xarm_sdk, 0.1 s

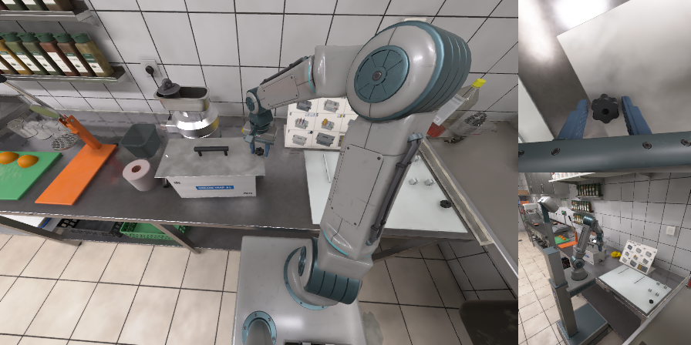R 466 175 192, 0 1 -100, 24 97 1, 45. Base. Head 3 54. Camera -4 154 705, 58 3 -81, 5 -100 0
arm.set_servo_cartesian([465.6, 174.8, 192.1, 179.6, 0.1, 166.4])
arm.set_gripper_position(349)
base.move(0.0, 0.0, 0.0)
head.move(2.9, 54.3)

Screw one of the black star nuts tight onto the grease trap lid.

arm.set_servo_cartesian([465.2, 175.1, 192.3, 179.6, 0.1, 166.9])
